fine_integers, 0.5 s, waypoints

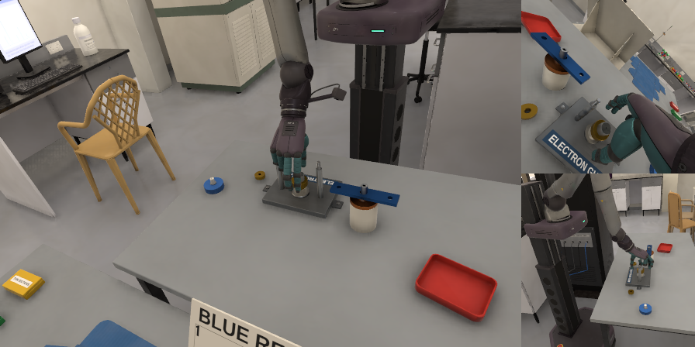R 498 43 76, 0 0 -100, 95 32 0, 80, tips 15 -1 124, 24 95 126, 6 94 125, -10 40 66, -21 39 59. Base. Camera 1027 426 578, -58 -56 -60, -60 79 -15
49835,4345,7617,18277,25516,47,8020,1455,-68,12436,2420,9491,12588,622,9414,12508,-1007,4012,6581,-2136,3874,5921,0,0,0

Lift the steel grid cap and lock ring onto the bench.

49742,4415,7554,18276,25522,39,5142,1464,1495,12451,2370,7838,12552,621,7667,12516,-1010,4016,6586,-2109,3873,5930,-17,21,2
